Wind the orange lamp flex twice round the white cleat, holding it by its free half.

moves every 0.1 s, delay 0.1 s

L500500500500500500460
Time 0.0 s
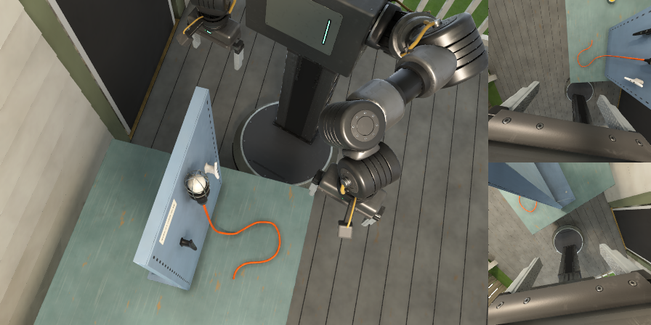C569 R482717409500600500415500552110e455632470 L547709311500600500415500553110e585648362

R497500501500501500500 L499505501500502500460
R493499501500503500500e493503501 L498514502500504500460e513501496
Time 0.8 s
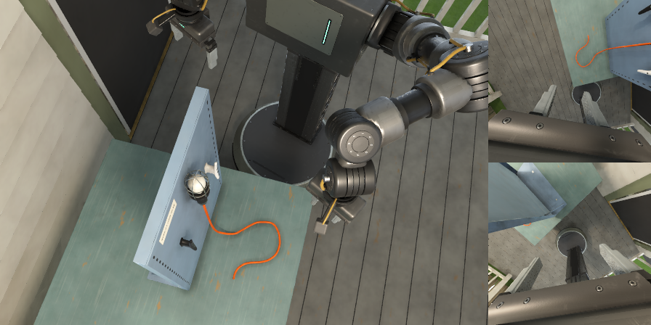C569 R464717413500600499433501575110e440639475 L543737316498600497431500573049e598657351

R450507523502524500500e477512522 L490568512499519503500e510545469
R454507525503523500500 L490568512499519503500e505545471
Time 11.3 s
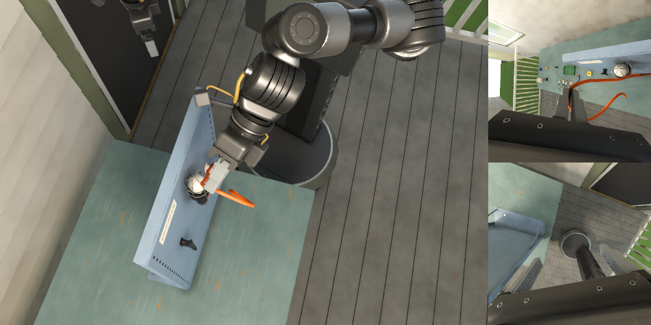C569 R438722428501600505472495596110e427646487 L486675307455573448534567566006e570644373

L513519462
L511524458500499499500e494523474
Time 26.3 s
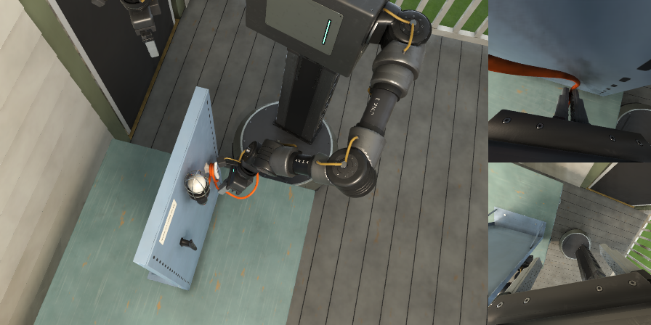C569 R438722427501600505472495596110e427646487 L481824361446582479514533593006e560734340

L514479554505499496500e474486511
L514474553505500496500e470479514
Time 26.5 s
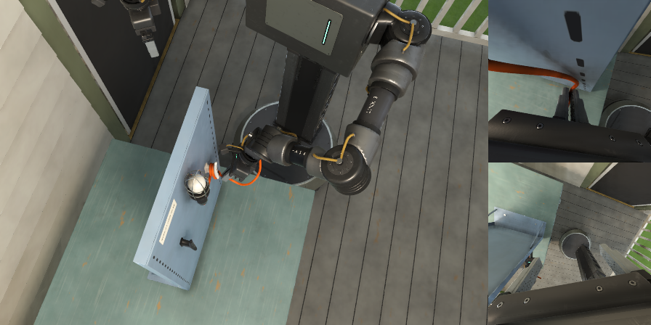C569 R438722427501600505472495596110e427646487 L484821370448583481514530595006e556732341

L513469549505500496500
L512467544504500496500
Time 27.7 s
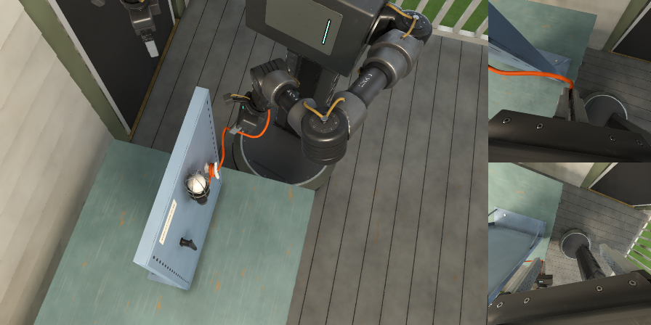C569 R438722428501600505472495596110e427646487 L490792394454588489514520597006e542707350

hold
L500503501500500500540
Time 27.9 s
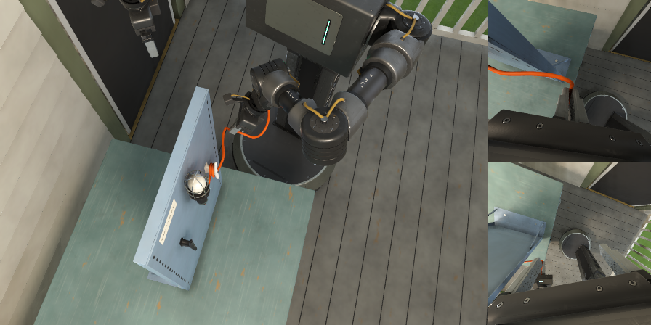C569 R438722427501600505472495596110e427646487 L490792394454588489514520597006e542707350

L500503500500500500540
L500502500500500500540
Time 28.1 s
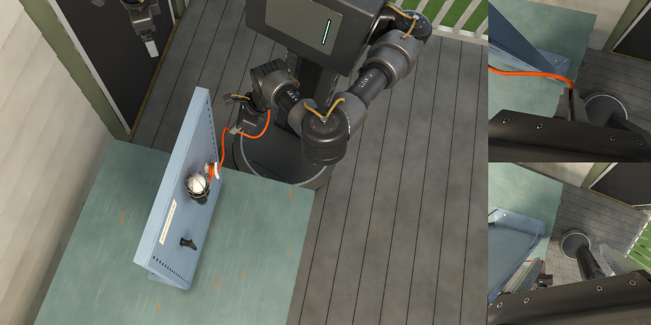C569 R438722428501600505472495596110e427646487 L490793394454588489514519597015e542708350

L500500500500500500540
hold
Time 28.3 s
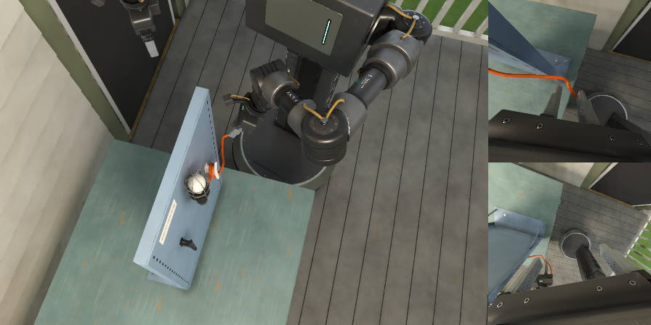C569 R438722427501600505472495596110e427646487 L490793394454588489514519597043e542708350

hold
L501500500
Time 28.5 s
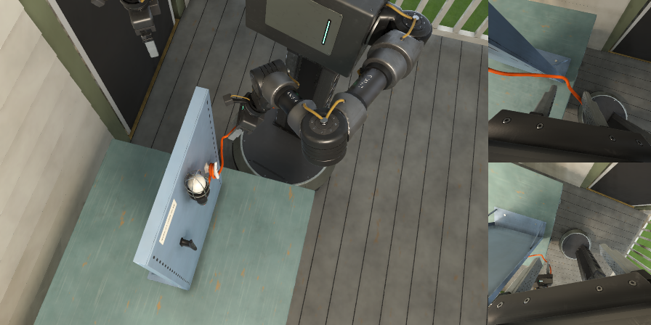C569 R438722427501600505472495596110e427646487 L490793394454588489514519597055e542708350

hold
hold
hold
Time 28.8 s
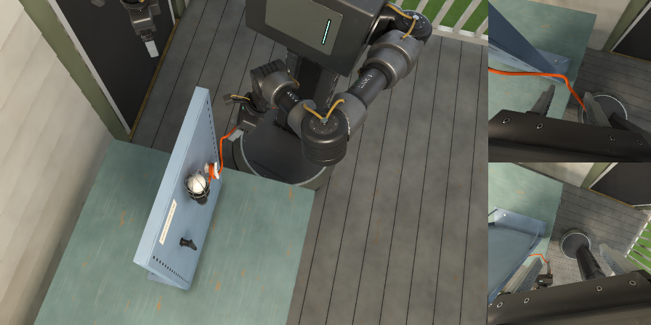C569 R438722428501600505472495596110e427646487 L490793394454588489514519597055e542708350

L506494491e510490494
L512487482e521486487
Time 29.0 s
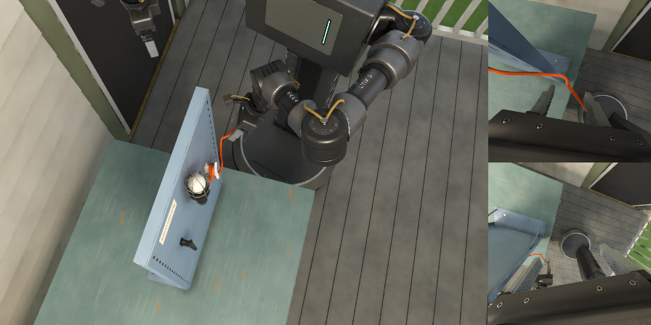C569 R438722428501600505472495596110e427646487 L490793393454588489514519597055e543707349

L518480471e535483479
L521477466e544484476
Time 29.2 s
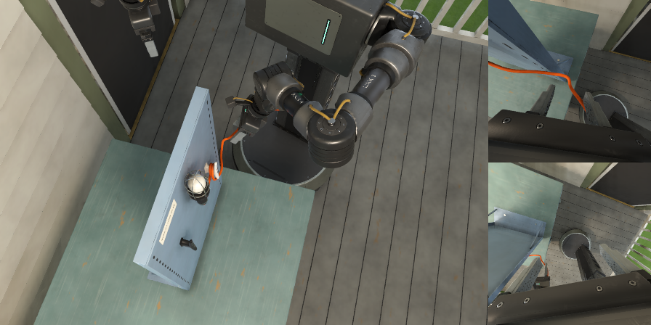C569 R437722428501600505472495596110e427646487 L492790390454588489514520597055e546705348

L522475460
L523473457
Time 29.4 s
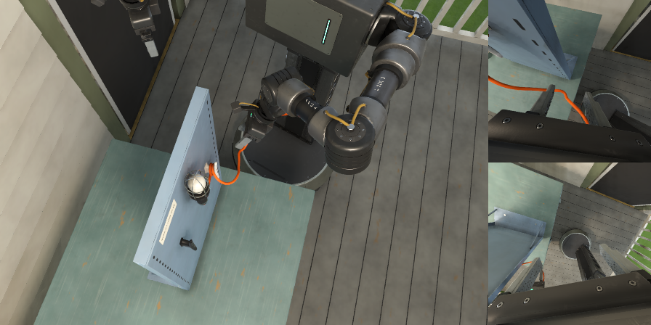C569 R438722428501600505472495596110e427646487 L498785381454588489514519597055e559701340

L523472456
L523471456
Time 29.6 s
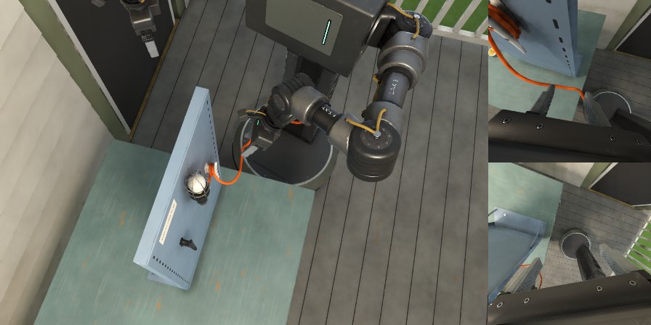C569 R438722427501600505472495596110e427646487 L502779373454588489514519597055e571698336

L523472456
L523472455
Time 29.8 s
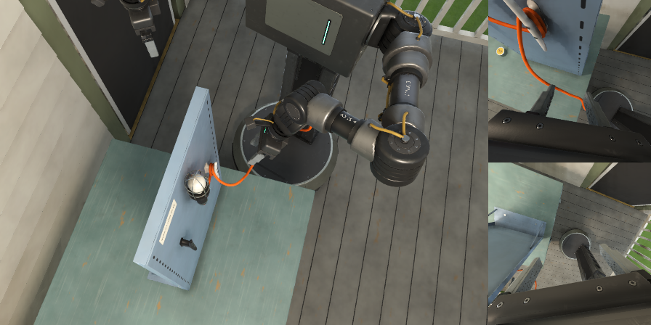C569 R438722428501600505472495596110e427646487 L506774364454588489514519597055e583696334

L523472455e555487497
L522473458
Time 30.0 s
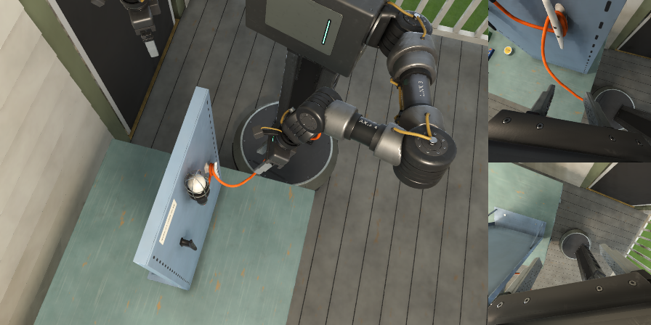C569 R438722427501600505472495596110e427646487 L511768355454588489514519597055e594694333

L514482473
L506492489
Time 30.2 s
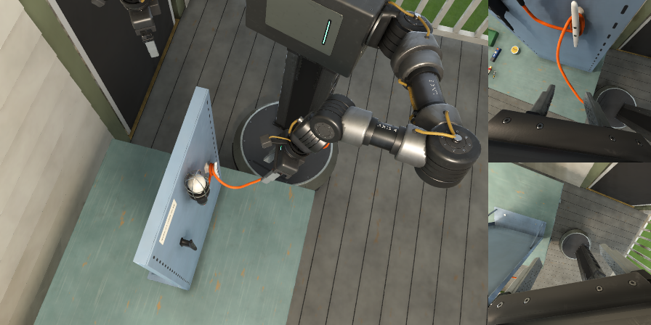C569 R438722427501600505472495596110e427646487 L514765350454588489514519597055e599692333

L500499499
hold
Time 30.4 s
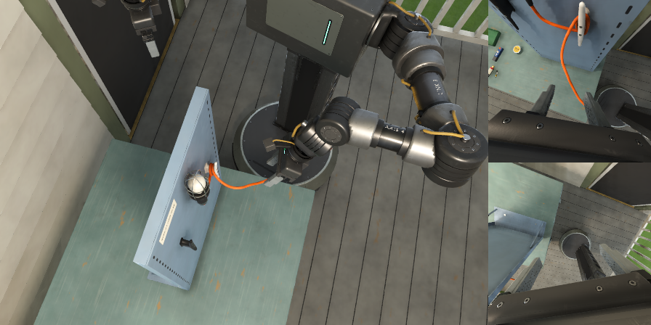C569 R438722427501600505472495596110e427646487 L515764348454588489514519597055e602692333

hold
hold
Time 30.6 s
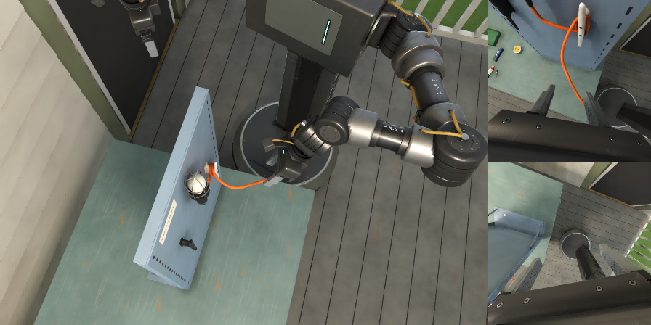C569 R438722428501600505472495596110e427646487 L514764349454588489514519597055e602692333

L498500480495497501500
L494501461491495502500
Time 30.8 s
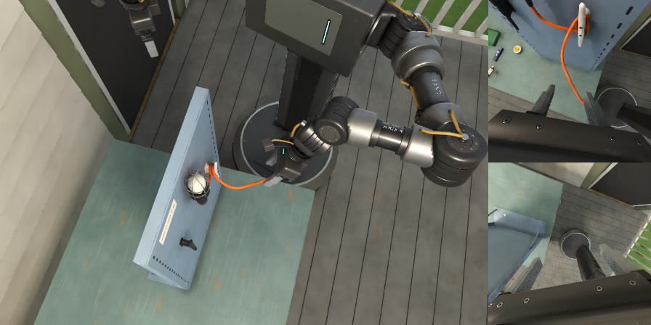C569 R438722428501600505472495596110e427646487 L514764347453588487513521597055e602692333

L492501448488494502500
L491501446487494503500
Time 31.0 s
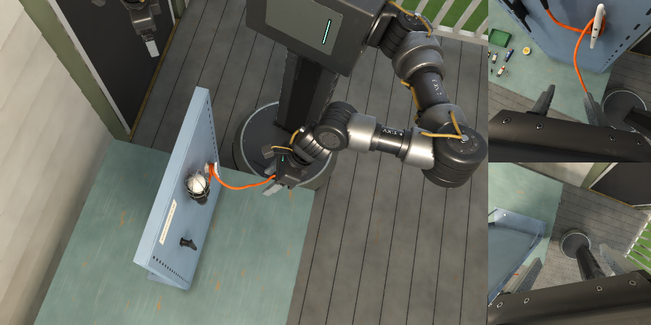C569 R438722428501600505472495596110e427646487 L513764337453586479509528595055e602694333

L492501445486493503500e499507498
L493501447486493503500e499507498
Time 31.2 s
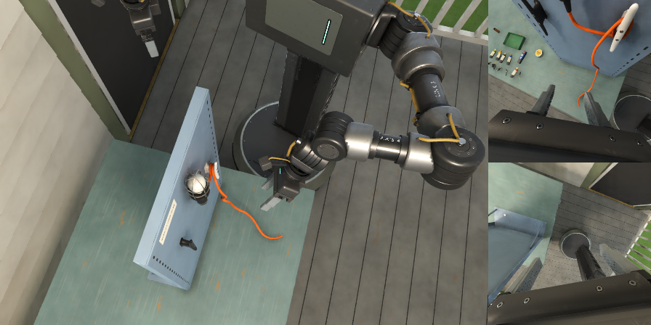C569 R438722427501600505472495596110e427646487 L511764327452582470504537593055e602696332

L493500447486493503500e497507498
L493501447487494503500e497509498
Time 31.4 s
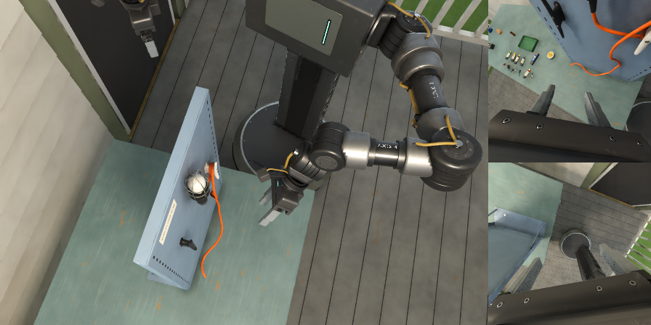C569 R438722428501600505472495596110e427646487 L510764317452579460500545589055e601697332

L492501446487494504500
L492500449487494503500
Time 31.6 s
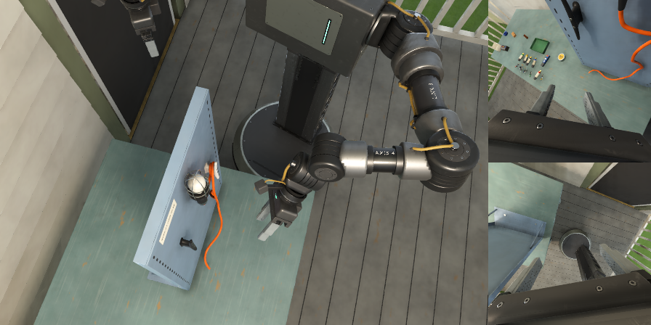C569 R438722428501600505472495596110e427646487 L509764309452575454496550586055e601698332

L495500466491495502500
hold
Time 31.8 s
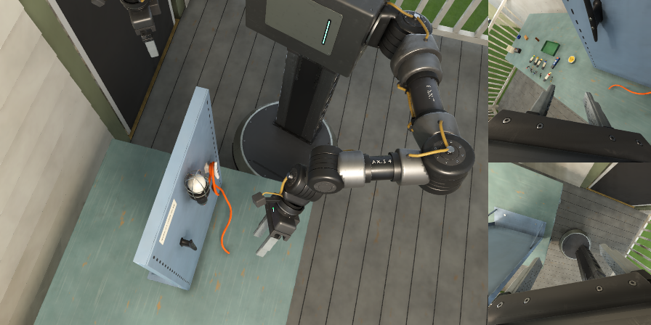C569 R438722427501600505472495596110e427646487 L507765298453570446492558581055e599701331

hold
hold
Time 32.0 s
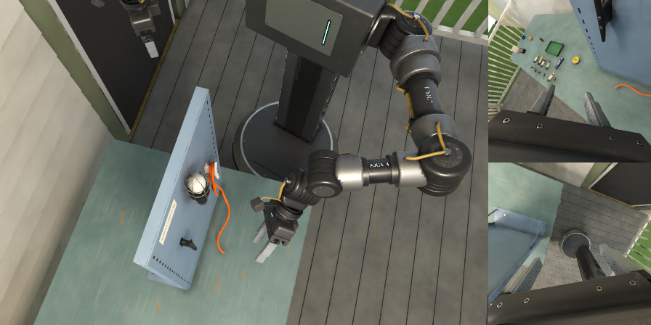C569 R438722427501600505472495596110e427646487 L507765298454569445491558581055e599701331

hold
hold
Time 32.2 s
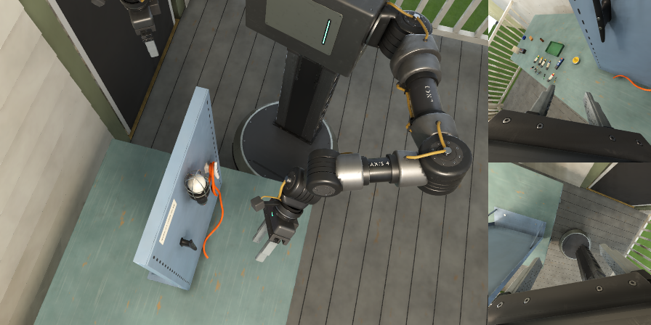C569 R438722428501600505472495596110e427646487 L507764298453569445491558581055e599701331

hold
hold
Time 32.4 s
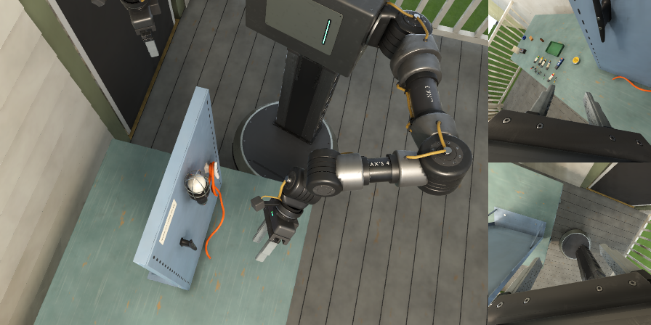C569 R438722427501600505472495596110e427646487 L507765298453569445491558581055e599701331

hold
hold
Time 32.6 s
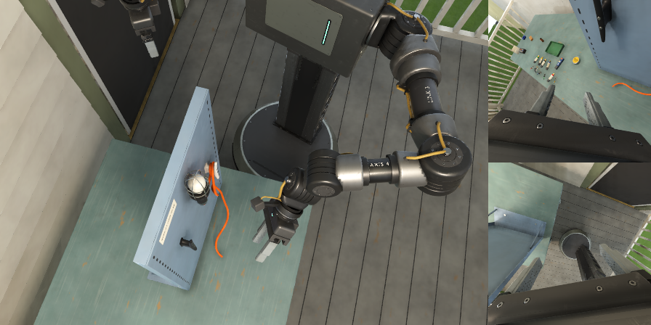C569 R438722427501600505472495596110e427646487 L507765298453569445491558581055e599701331

hold
hold
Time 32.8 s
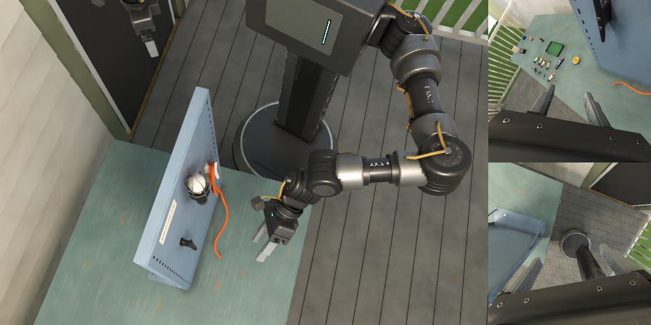C569 R438722428501600505472495596110e427646487 L507765298453569445491558581055e599701331

hold
hold
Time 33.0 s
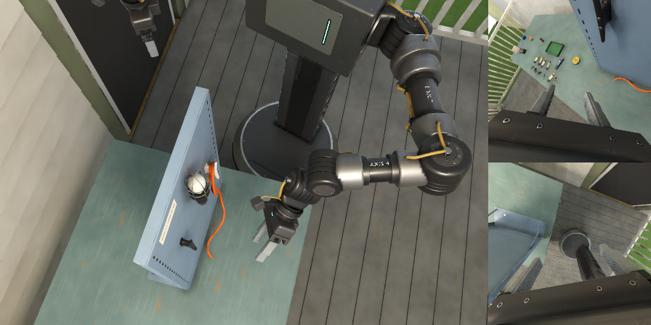C569 R438722428501600505472495596110e427646487 L507765298453569445491558581055e599701331

hold
hold
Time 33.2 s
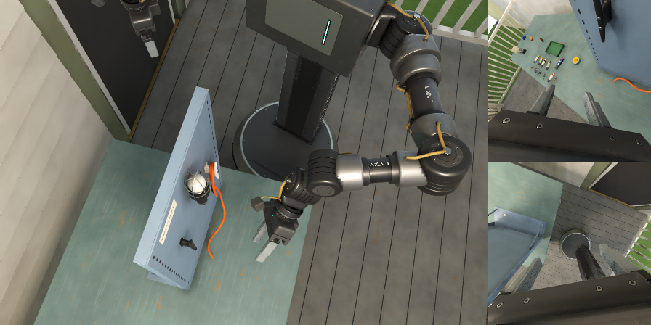C569 R438722427501600505472495596110e427646487 L507765298453569445491558581055e599701331

hold
hold
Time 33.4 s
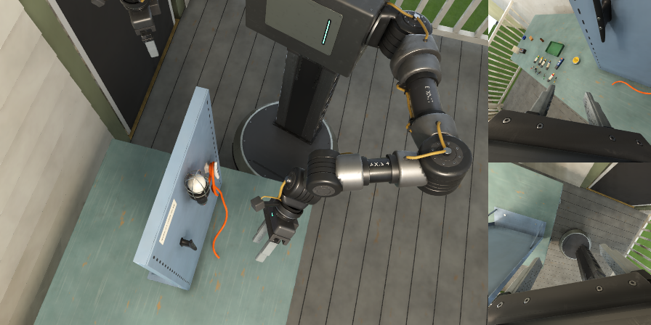C569 R438722428501600505472495596110e427646487 L507765298453569445491558581055e599701331

hold
hold
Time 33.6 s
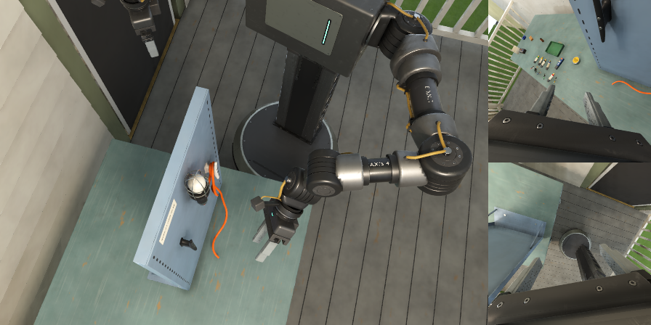C569 R438722428501600505472495596110e427646487 L507765298453569445491558581055e599701331

hold
hold
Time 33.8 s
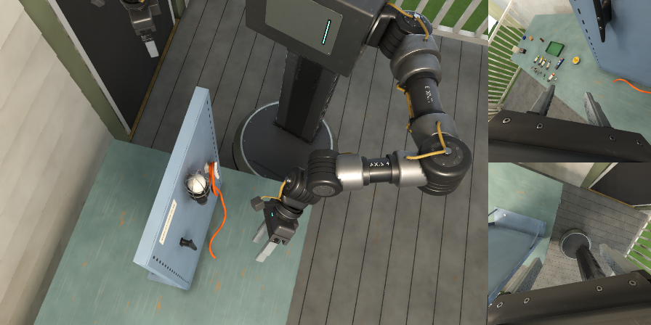C569 R438722427501600505472495596110e427646487 L507765298453569445491558581055e599701331

hold
hold
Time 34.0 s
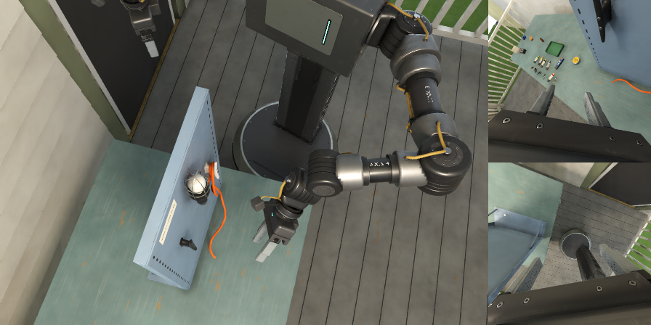C569 R438722428501600505472495596110e427646487 L507765298453569445491558581055e599701331

hold
hold
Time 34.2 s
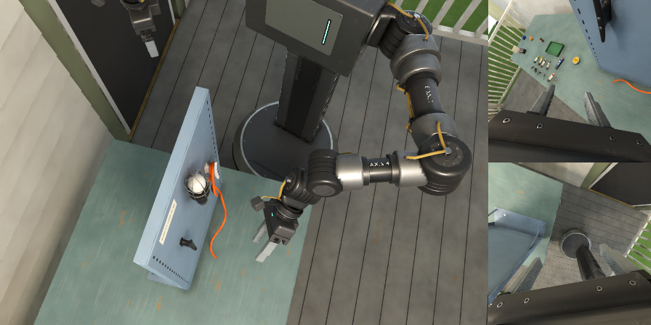C569 R438722428501600505472495596110e427646487 L507765298453569445491558581055e599701331

hold
hold
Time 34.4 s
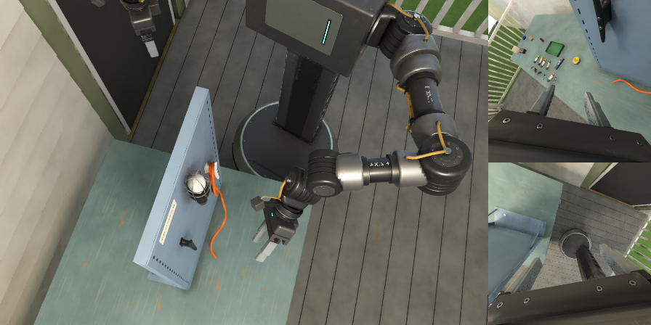C569 R438722428501600505472495596110e427646487 L507765298453569445491558581055e599701331

hold
hold
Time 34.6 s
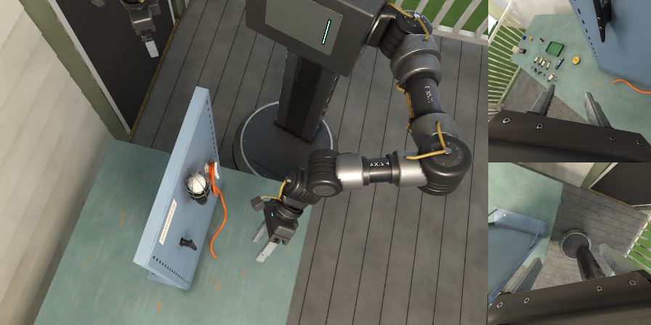C569 R438722428501600505472495596110e427646487 L507765298453569445491558581055e599701331

hold
hold
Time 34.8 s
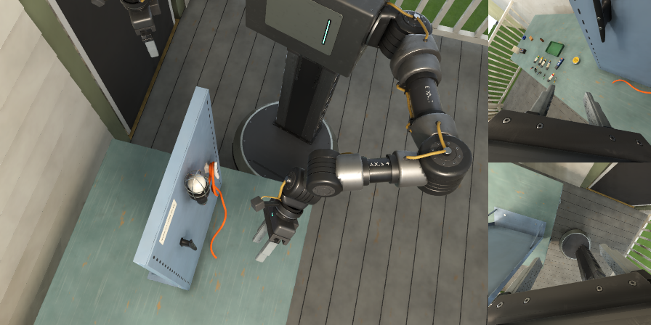C569 R438722428501600505472495596110e427646487 L507765298453569445491558581055e599701331

done
